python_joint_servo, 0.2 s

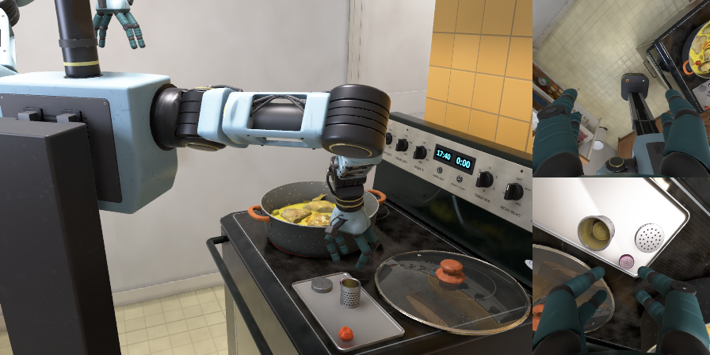R joints 63 107 -96 122 -107 53 130, 303 -468 998, 12 -5 -99, 33 95 -1, 42, tips 19 -29 131, 19 29 131, -19 29 131, -19 -28 131. L joints 151 31 -125 73 -44 109 -57, 452 219 1460, 0 0 -100, 0 -100 0, 112, tips 19 66 131, 19 -66 131, -19 -66 131, -19 66 131. Torso joints 868. Base. Camera -644 -611 1535, 88 32 -34, 34 -94 -2
right.servo_j([1.099, 1.874, -1.675, 2.131, -1.875, 0.927, 2.268])
right.gripper.move(0.042)
right.move_thumb(0.019, -0.029, 0.131)
right.move_index(0.019, 0.029, 0.131)
right.move_middle(-0.019, 0.029, 0.131)
right.move_ring(-0.019, -0.028, 0.131)
left.servo_j([2.637, 0.542, -2.174, 1.266, -0.762, 1.894, -0.992])
left.gripper.move(0.112)
left.move_thumb(0.019, 0.066, 0.131)
left.move_index(0.019, -0.066, 0.131)
left.move_middle(-0.019, -0.066, 0.131)
left.move_ring(-0.019, 0.066, 0.131)
torso.move(0.868)
base.move(0.000, 0.000, 0.000)

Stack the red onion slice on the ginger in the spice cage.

right.servo_j([1.107, 1.835, -1.672, 2.130, -1.934, 0.922, 2.457])
right.move_middle(-0.019, 0.028, 0.131)
left.servo_j([2.641, 0.545, -2.174, 1.271, -0.761, 1.894, -0.990])
